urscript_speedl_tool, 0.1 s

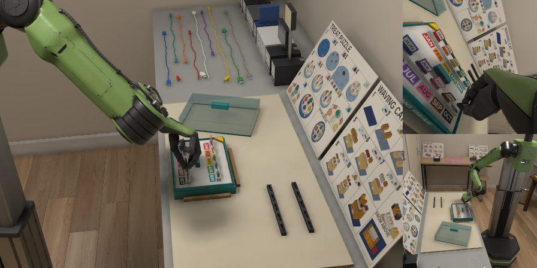R -83 877 1173, 10 85 -52, 99 -6 10, 0, tips 15 39 124, 24 52 125, 6 52 125, -10 44 55. Base. Camera 1789, -3 55 83, 100 5 0

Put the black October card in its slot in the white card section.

speedl(in_tool([0.014, -0.008, 0.051, 0.16, 0.06, 0.01]), a=5)
rq_move(255)
set_thumb([0.000, 0.000, 0.000])
set_index([0.000, 0.000, 0.000])
set_middle([0.000, 0.000, 0.000])
set_ring([0.000, 0.000, 0.000])
set_base([0.000, 0.000, 0.00])
